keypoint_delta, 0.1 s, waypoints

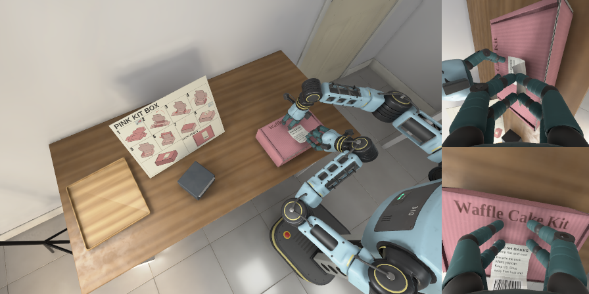R 338 798 495, -1 100 1, 75 0 66, 36, tips 19 -26 131, 19 26 131, -19 26 131, -19 -26 131. L 399 756 401, -36 71 60, 37 70 -60, 0, tips 19 6 130, 19 -6 129, -19 -3 129, -19 12 129. Base. Camera 898, 1 91 42, 100 -1 0

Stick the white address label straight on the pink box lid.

R499506502498500495506500503t500499500i500506501m500500500r500500500 L495484508501501499498494504t500495498i500505498m500504498r500496498 B500500500
